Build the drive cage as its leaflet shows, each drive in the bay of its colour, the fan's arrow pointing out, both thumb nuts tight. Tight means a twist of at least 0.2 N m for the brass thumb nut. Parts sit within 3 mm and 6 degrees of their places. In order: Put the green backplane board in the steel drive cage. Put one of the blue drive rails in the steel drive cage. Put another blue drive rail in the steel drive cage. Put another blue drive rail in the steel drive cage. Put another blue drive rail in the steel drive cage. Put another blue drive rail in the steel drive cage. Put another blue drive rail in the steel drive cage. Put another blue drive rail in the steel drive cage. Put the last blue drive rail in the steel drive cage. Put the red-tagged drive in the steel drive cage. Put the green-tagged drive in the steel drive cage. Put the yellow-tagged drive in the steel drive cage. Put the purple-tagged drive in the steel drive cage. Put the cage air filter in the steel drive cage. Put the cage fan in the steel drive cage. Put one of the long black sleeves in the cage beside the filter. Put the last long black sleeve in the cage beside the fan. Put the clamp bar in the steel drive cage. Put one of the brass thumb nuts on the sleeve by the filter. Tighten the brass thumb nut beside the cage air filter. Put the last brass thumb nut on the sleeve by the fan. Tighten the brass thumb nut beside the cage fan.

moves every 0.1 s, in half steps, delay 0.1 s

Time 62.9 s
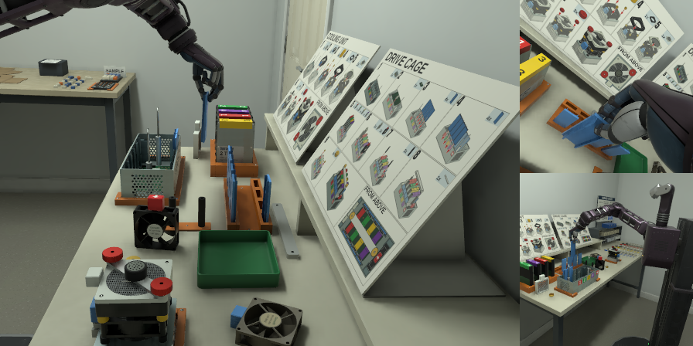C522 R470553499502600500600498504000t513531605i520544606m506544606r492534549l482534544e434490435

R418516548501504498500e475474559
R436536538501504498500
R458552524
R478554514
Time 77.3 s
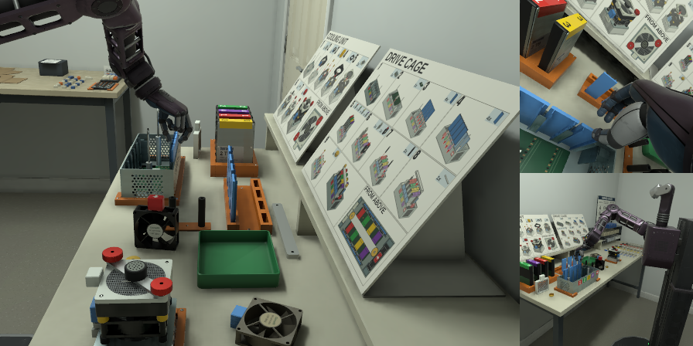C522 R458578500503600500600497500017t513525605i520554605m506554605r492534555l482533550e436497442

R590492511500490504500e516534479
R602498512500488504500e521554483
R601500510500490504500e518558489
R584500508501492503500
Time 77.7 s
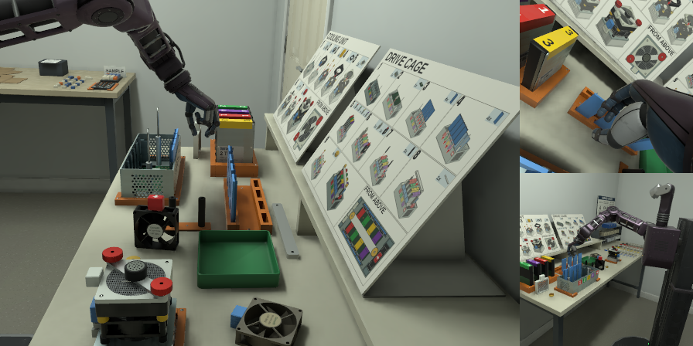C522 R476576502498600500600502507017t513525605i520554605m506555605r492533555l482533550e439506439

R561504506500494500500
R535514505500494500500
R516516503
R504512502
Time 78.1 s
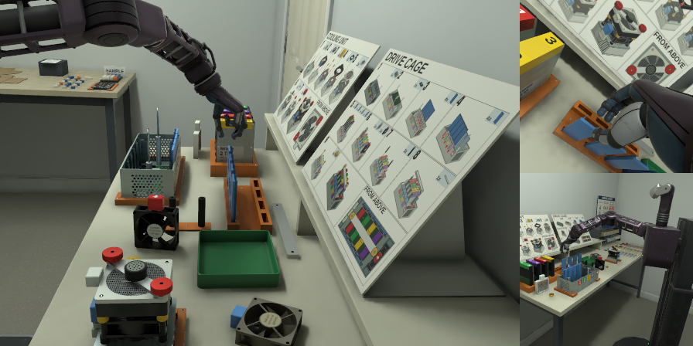C522 R488578503496600499599504511017t513525605i520554605m506555605r492533555l482533550e440511441

hold
hold
R497498501
R497500501
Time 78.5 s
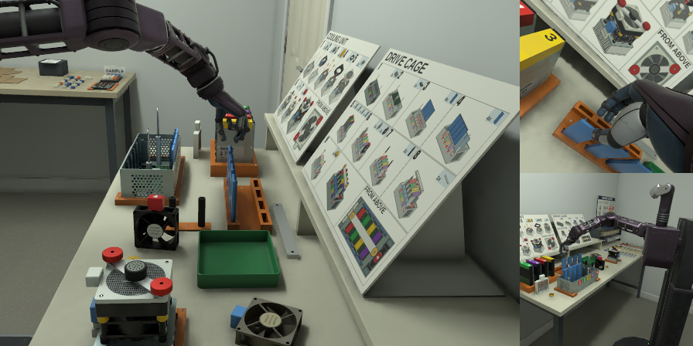C522 R488579503497600500599503511017t513525605i520554605m506555605r492533555l482533550e440512441

R498512504500502500500
R498524504500504500500
R498532504
R496532503t500506500i500495500m500495500
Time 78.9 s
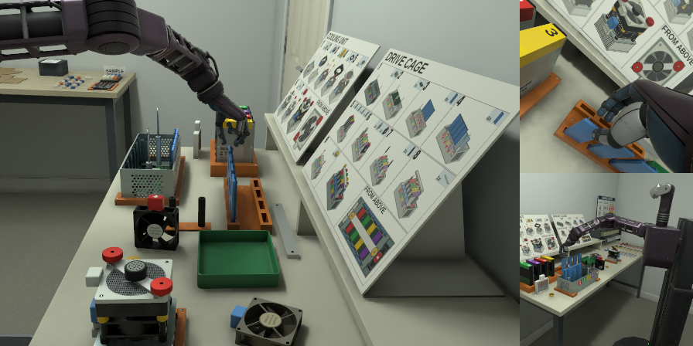C522 R488583503497600500599503510017t513525605i520554605m506555605r492533555l482533550e440514442

R497526501
R498518499t500506500i500494500m500495500
Rt500506500i500494500m500495500
Rt500505500i500494500m500495500
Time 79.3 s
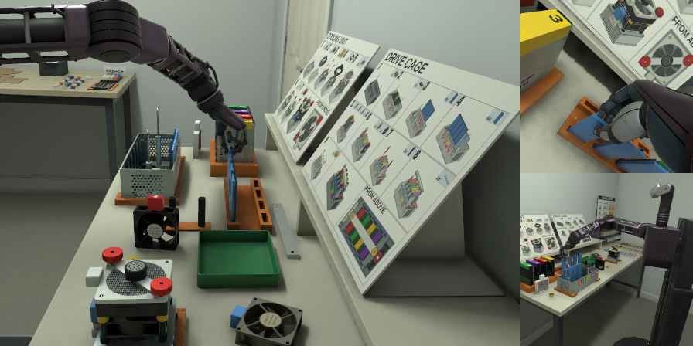C522 R488587503497600500599503510004t513531605i520548606m506548605r492534555l482533550e440517443

Rt500506500i499494500m500495500
Rt500503499i499498499m500499499
R497500501t501509497i499496498m499498498r500500499l500500499
Rt501511496i499496498m499497498r500500497l500500498
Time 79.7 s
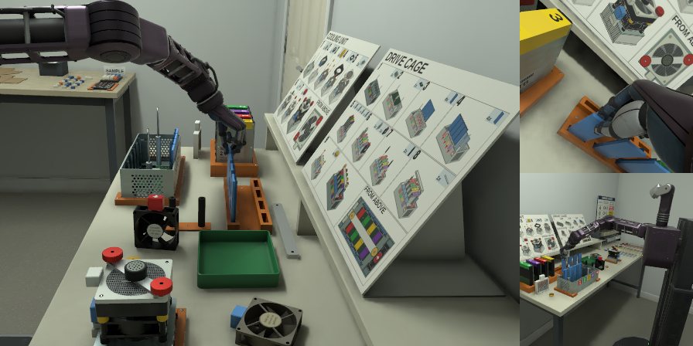C522 R488587503497600500599503510001t513532605i520545606m506547605r492533555l482533550e440517443

Ri499495498m499495498
R497500501l501500498
Rm500495498r500500498l501500498
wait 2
R497476501r500500498l500500498
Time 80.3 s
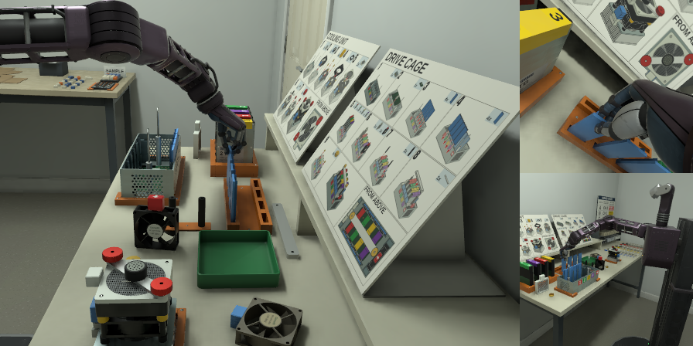C522 R488587503497600500599503510000t512533605i521545606m505546605r492533551l483533547e440517443

R496448500e497466492
R493416501e493446490
R487398505
R469392514500502500500
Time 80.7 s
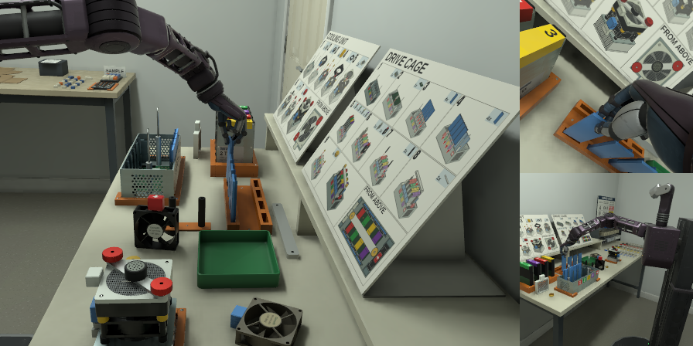C522 R488576503497600500599503510000t512533605i521545606m505546605r492533550l482533545e439508441

R450400523r500501499l500501499
R426424532499504497500
R406448540499506497500e476448524
R395472546499506497500e467444542
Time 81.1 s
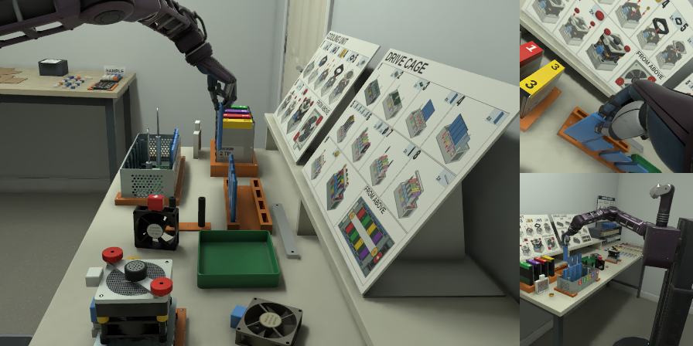C522 R477558508498600500600502507000t512533605i521545606m505546605r492534549l482534544e436497443

R392488547499506497500r499501499e464450549
R390498546500506496500e467466553
R390500546502506496500e459466560
R389502548501506498500e452468566
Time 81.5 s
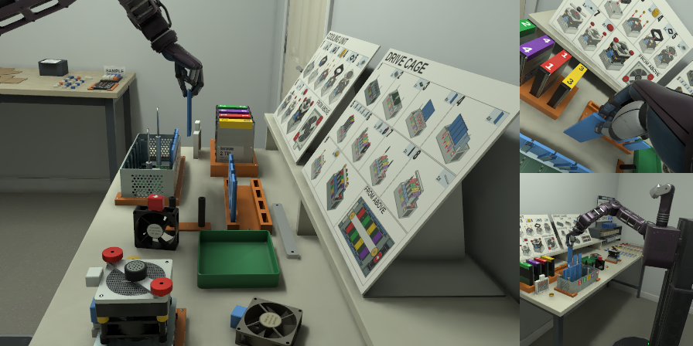C522 R455556517501600500600499503000t512533605i521545606m505546605r491535548l482534544e428489453

R392500547499506497500e456482566
R397500545499506497500e463496560
R407502538499504497500e466502555
R420516534501504498500e467506553
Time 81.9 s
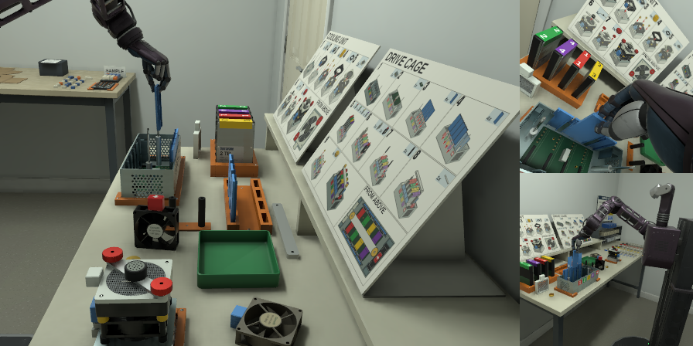C522 R435556526503600500600497499000t513533605i521545606m505546605r491535548l482534544e420486466

R437530526e472512546
R464542516500502500500e487522533
R484544506e499526522
R496528500e505518509
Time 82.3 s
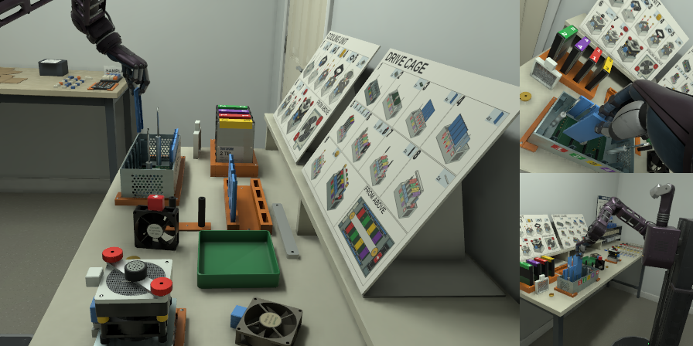C522 R424562531504600500600496497000t512533605i521545606m505547605r491535548l482534544e416490473

hold
hold
hold
hold
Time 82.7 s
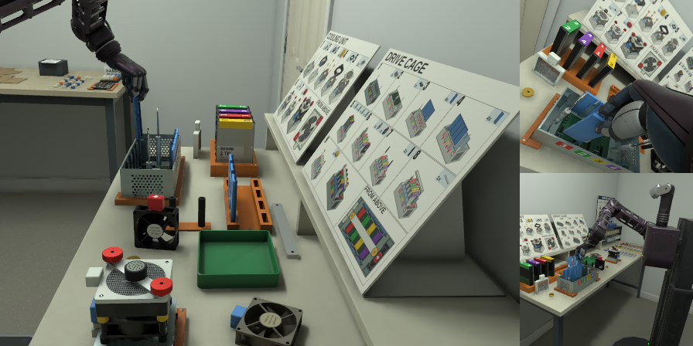C522 R424565531504600500600496497000t512533605i521545606m505547605r491535548l482534544e417491473

R500502500499496502500
R500504500498492504500e512510493
R498504499497490505500
R498504499497490505500e518514491
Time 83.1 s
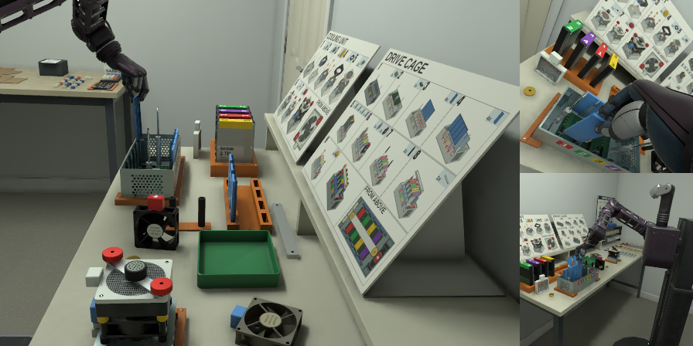C522 R424565531502600500600498501000t512533605i521545606m505547605r491535548l482534544e418492472

R498506499
R498512499
R498514499
R497512501
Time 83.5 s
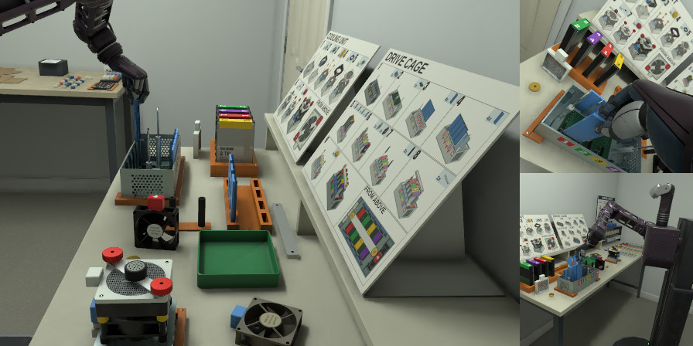C522 R424567531500600499600500504000t512533605i521545606m505547605r491535548l482534544e420494472

hold
hold
hold
R498516499e506516501
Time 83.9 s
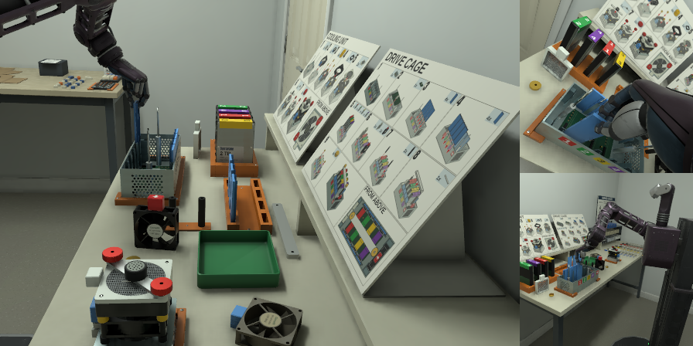C522 R424569531500600499600500504000t512533605i521545606m505547605r491535548l482534544e420495472

R498536499e511532505
R500552500e512540508
R500556500e511544510
R498558499e511548510
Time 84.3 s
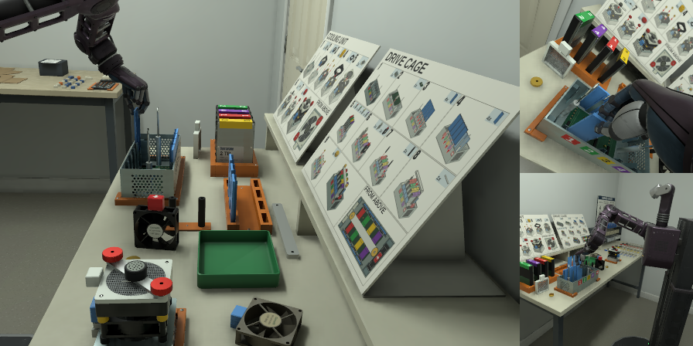C522 R424576531500600499600500504000t513533605i521545606m505547605r491535548l482534544e422502474

R496556498e509548509
R496544498
R498530499500498500500t501508498i499496499m500496499
Rt500503499i500499499m500499499
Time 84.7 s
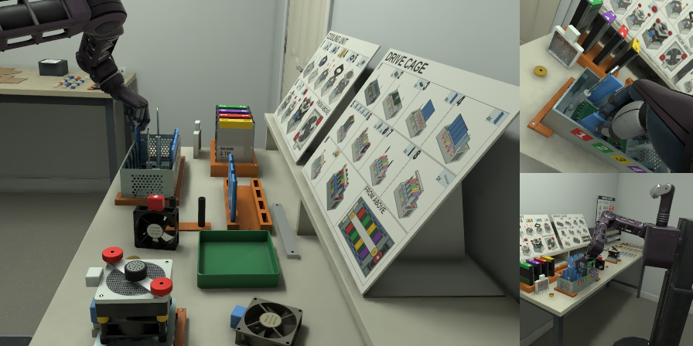C522 R424586530500600499600500504000t513533605i521545606m505547605r491535548l482534544e424510475

Rt500499500i500501500m500501500
Rt500497500i500503500m500504500
Rt500495500i500505500m500505500
Rt500491499i499508500m500508500r500500502l500500502
